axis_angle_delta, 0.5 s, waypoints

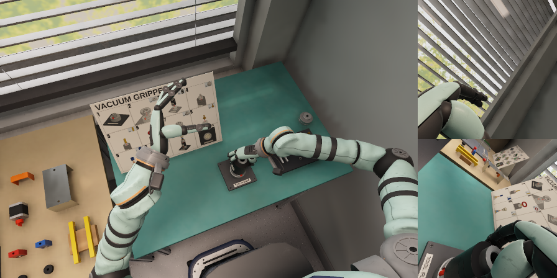R 431 -121 118, -1 0 -100, 49 87 0, 49, tips 14 9 105, 18 70 105, 4 71 106. L 446 46 540, 15 -98 12, -93 -18 -31, 81, tips 13 10 103, 18 -89 104, 3 -89 105. Base. Camera 182 134 953, 40 -19 -90, -36 -93 4

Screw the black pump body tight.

right position: 0.3 -0.2 -0.1; rotation: 0.00 0.00 -1.00 58.0; gripper: 3.4; thumb: -0.3 1.2 -0.1; index: -0.1 -1.3 -0.1; middle: 0.0 -0.9 -0.2
left position: 0.1 -0.1 0.0
base: 0.0 0.0 0.0
